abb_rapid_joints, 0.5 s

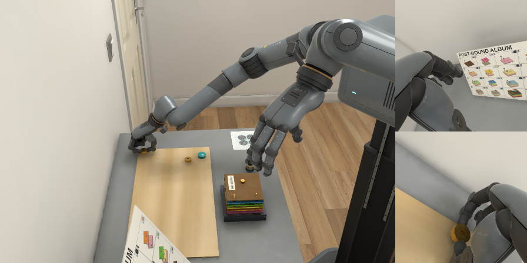R joints 12 60 -31 55 44 -29 47, 507 -680 867, 0 1 -100, 76 -65 0, 10, tips 17 27 108, 25 62 109, 6 44 69, -13 40 61. L joints 98 57 -64 86 -102 85 -129, 604 59 1367, 0 0 -100, -100 0 0, 96, tips 17 13 122, 29 -106 123, 6 -107 125, -18 -107 121. Torso joints 817. Base. Camera 1103 476 1858, -49 -66 -58, -79 61 -3
T_ROB_R: MoveAbsJ [11.7,60.1,-30.9,55.1,43.8,-29.0,47.3], vmax, fine, tool0;
T_ROB_R: g_MoveTo 9.5;
T_ROB_R: Set_thumb [16.8,26.9,107.9];
T_ROB_R: Set_index [25.3,62.3,109.4];
T_ROB_R: Set_middle [5.6,43.6,69.3];
T_ROB_R: Set_ring [-13.2,40.2,61.2];
T_ROB_L: MoveAbsJ [98.5,57.0,-64.3,86.0,-102.4,84.7,-129.3], vmax, fine, tool0;
T_ROB_L: g_MoveTo 96.0;
T_ROB_L: Set_thumb [16.9,12.6,122.0];
T_ROB_L: Set_index [29.1,-106.0,123.5];
T_ROB_L: Set_middle [5.6,-106.9,124.6];
T_ROB_L: Set_ring [-18.0,-107.0,121.0];
Set_torso [817.3];
Set_base [0.0,0.0,0.0];

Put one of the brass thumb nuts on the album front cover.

T_ROB_R: MoveAbsJ [10.8,61.1,-30.4,57.0,43.9,-29.6,47.6], vmax, fine, tool0;
T_ROB_R: g_MoveTo 0.0;
T_ROB_R: Set_thumb [17.8,31.6,106.0];
T_ROB_R: Set_index [24.4,55.6,106.6];
T_ROB_R: Set_middle [5.6,43.6,65.2];
T_ROB_R: Set_ring [-13.2,41.3,57.5];
T_ROB_L: MoveAbsJ [98.5,57.0,-64.3,86.0,-102.4,84.8,-129.3], vmax, fine, tool0;
